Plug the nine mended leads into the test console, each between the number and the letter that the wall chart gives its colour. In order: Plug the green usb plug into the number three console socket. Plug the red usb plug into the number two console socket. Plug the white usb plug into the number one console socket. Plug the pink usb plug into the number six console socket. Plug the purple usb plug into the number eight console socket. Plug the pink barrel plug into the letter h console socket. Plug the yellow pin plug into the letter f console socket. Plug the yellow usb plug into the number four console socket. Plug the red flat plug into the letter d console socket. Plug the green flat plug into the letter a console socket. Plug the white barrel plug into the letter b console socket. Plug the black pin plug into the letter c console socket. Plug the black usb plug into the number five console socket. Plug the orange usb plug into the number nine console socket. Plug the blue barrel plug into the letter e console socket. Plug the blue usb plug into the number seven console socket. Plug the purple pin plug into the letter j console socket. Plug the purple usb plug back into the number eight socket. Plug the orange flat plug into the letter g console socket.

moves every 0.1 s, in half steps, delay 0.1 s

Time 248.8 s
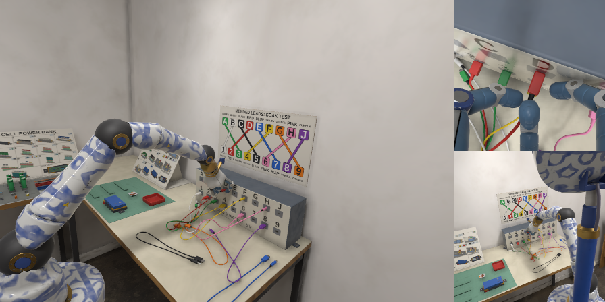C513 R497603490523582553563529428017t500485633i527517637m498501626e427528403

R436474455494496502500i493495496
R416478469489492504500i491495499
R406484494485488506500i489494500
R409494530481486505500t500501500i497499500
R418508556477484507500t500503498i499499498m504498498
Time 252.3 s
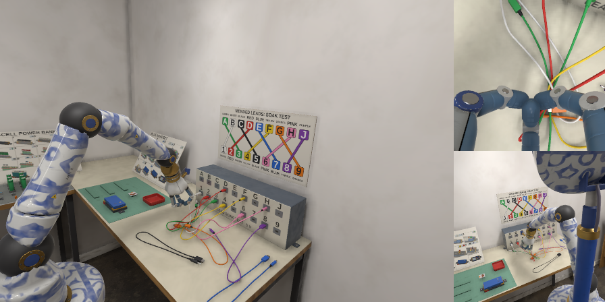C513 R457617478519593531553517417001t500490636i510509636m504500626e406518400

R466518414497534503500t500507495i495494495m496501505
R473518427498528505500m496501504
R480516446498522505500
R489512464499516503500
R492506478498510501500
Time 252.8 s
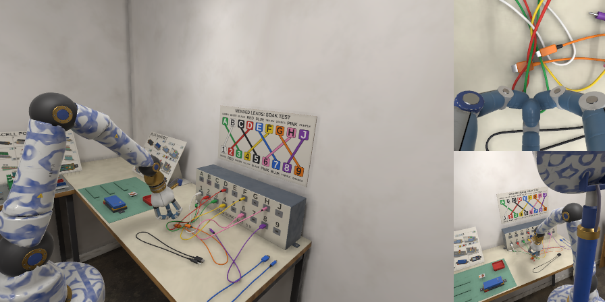C513 R451622461523594526532518407001t500491636i510509636m504500626e398514392

R496502489
hold
hold
R500500500
R500502500
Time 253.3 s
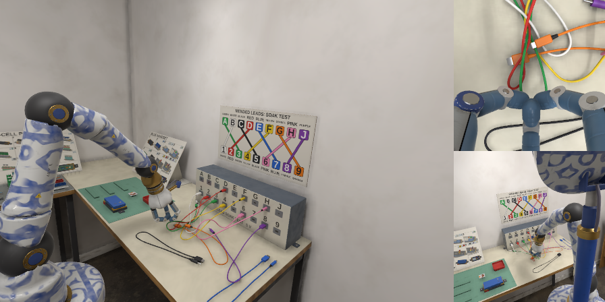C513 R451622459524594525530517406001t500491636i510509636m504500626e398514391

R508510504
R514520510
R514534510
R511544507
R507544502
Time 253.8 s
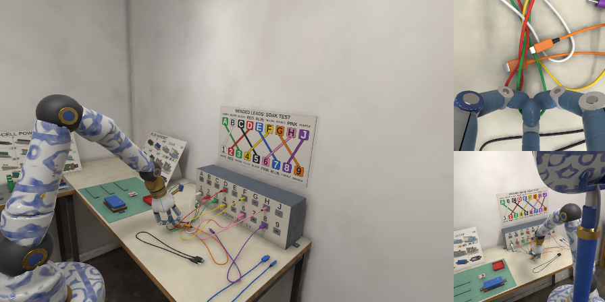C513 R453629461524594524530517406001t500491636i510509636m504500626e402516397

R502538499t500508495i493493494m497499504
R496528495t500510492i490491491m500498501
R491518493t500511491i488490489m502497500
R486510486
R481506477
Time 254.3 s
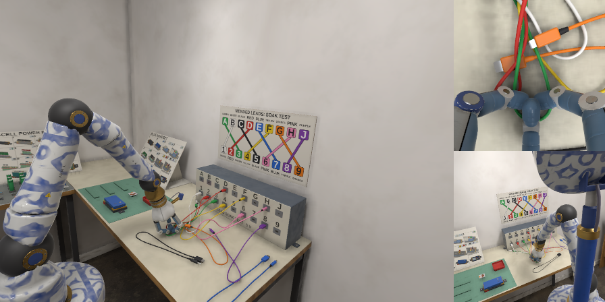C513 R452636459524594524530517406001t500491635i509508635m505499625e403517400

R475502473t500511492
R472500472
R473500474
R478500476
R486500484
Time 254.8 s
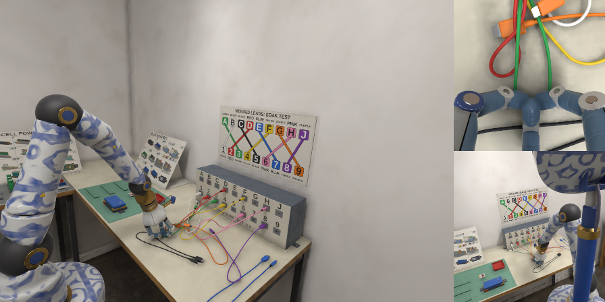C513 R445636453524594525530517406001t500491636i509508635m505499625e399515395

hold
hold
hold
R493502494
R489502489
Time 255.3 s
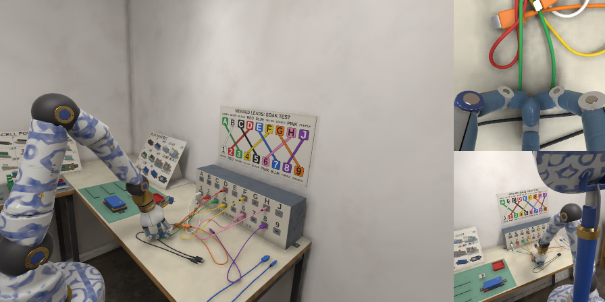C513 R445636452524594525530517406001t500491636i509508635m505499625e398515394

R486500484
R486500484
R493498492
R501494502
hold
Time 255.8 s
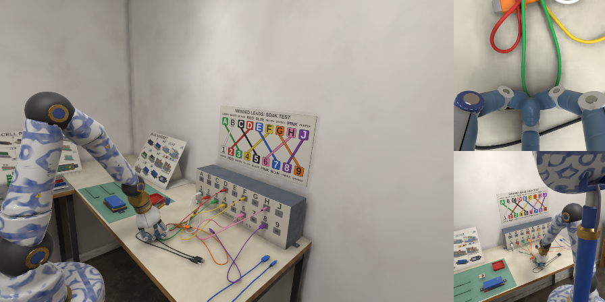C513 R443635449524594525530517406001t500491636i509508635m505499625e397514392

R503498501
hold
hold
R502480506i488491490m500498501
R509462514500498500500t500507493i492493492m496501503
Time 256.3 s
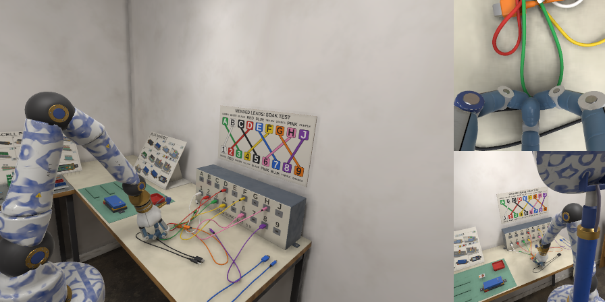C513 R443634450524594524530517406001t500491636i509508635m505499625e397514391

R519448529500492500500t500500496i498497496m488505506
R528442547497484499500t500495497i503499497m483508507
R535442564497478499500t500495498i503500498m483508508
R539450577497472499500t500496498
R544464584497468499500t500497499
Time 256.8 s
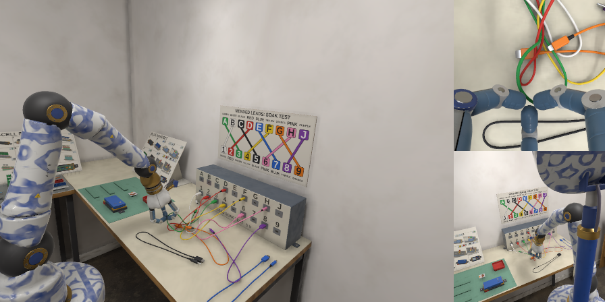C513 R451619464520594526545515412011t500486633i512507632m489506632e399514393

R544476590497466499500i501500500
R543490593498464501500t500500501e560532557
R542502591500464500500
R537506576502470499500t500501500
R526504559502478499500t500501500
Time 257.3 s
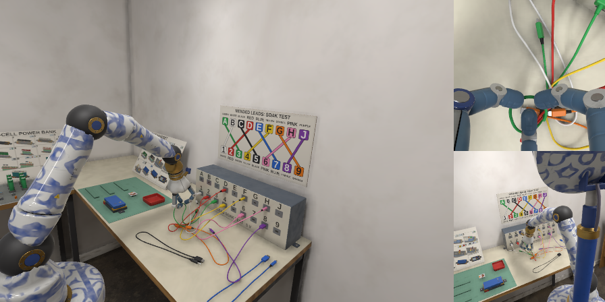C513 R461617487511595528570513430013t500485633i513507632m487507632e413523408

R518502538502486499500
R512502526502490499500
R507500512
hold
hold
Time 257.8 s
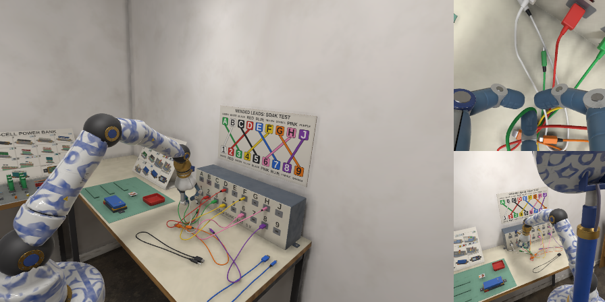C513 R464617493509595530576513436013t500485633i513507632m487507632e417527412

hold
Rm507496501
Rm512493490
Rm512493490
Rm512494489
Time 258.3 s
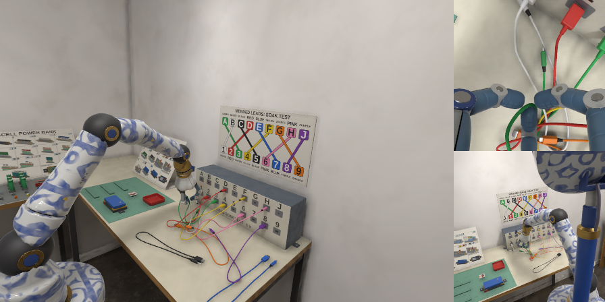C513 R464617493509595530576513436006t500485633i513507632m497501626e417527412

Rm510494488
Rm510495488
Rm510495487
Rm508496487
Rm507496486
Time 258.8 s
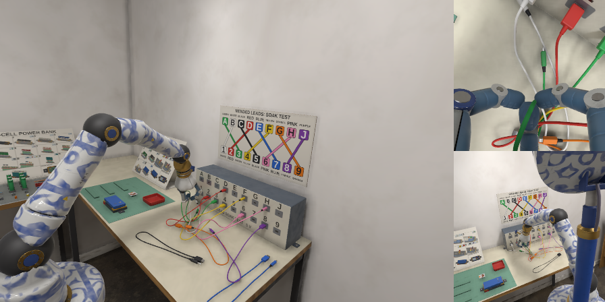C513 R464617493509595530576513436011t500486633i513507633m510494611e417527412

Rm506496487
Rm506497489
hold
hold
Rm501499498
